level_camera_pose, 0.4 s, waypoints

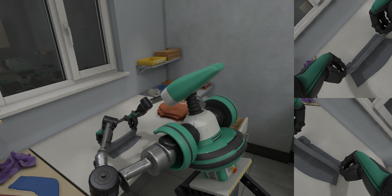R -140 581 1031, -5 100 4, -78 -6 62, 0, tips 16 45 122, 21 57 125, 4 54 124, -12 53 121, -27 55 109. L -275 579 874, -4 100 5, 60 6 -80, 0, tips 16 -45 122, 21 -58 125, 4 -56 124, -13 -53 122, -27 -55 109. Base. Camera 1442, -3 35 94, 100 9 0
R465645508495600504422494562000t500500500i500500500m500500500r500500500l500500500 L431645469496600505560506420000t500500500i500500500m500500500r500500500l500500500 B500500500

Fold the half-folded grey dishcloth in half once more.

R460640515497600503419496558000t501510496i499491497m500498500r500499500l500499500 L426640474495600507557508418000t501492496i499508497m500502499 B499500500
